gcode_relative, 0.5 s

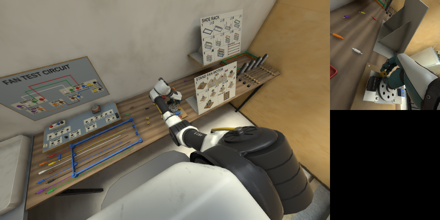R 489 -367 890, 0 1 -100, -22 -98 -1, 7, tips 6 37 122, 25 58 125, 4 58 123, -10 40 61, -21 40 55. Base. Head -29 55. Camera 55 -37 1553, 50 -28 -82, -49 -87 0

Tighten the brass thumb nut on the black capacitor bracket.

G91 G1 X-0.4 Y0.2 Z0.8 A-0.5 B0.1 C-3.3 S0.0
M100 (thumb) -0.7 -22.6 12.4
M100 (index) 2.1 10.6 4.2
M100 (middle) 0.8 11.6 6.3
M100 (ring) -0.9 0.9 -4.0
M100 (little) -0.7 0.6 -2.6
M100 (base) 0.0 -0.1 0.0
